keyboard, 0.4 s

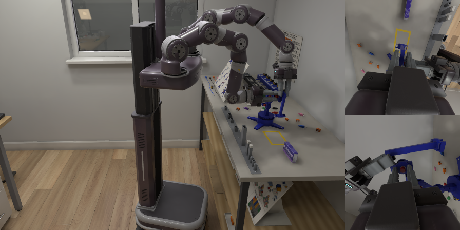R 522 500 1300, 100 0 3, 0 100 9, 26. L 548 473 1264, 1 98 -20, -100 0 -2, 21. Base. Camera 725, 0 42 91, 100 1 0

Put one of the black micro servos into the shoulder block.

R> a24 s4 L> a1 r22 w7 q1 z23
